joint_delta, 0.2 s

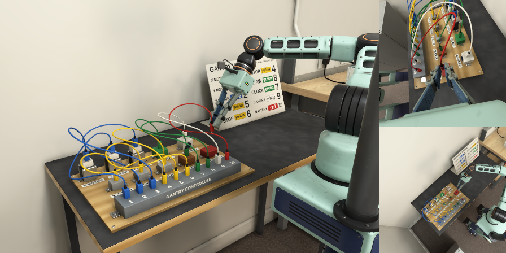R joints 71 77 91 106 -44 69 -63, 474 23 128, -4 61 -79, 100 3 -3, 13. Torso joints 307. Base. Camera -309 676 514, 76 -53 -37, -58 -82 -1

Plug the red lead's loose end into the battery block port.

R490517464516473460500488 B500500500
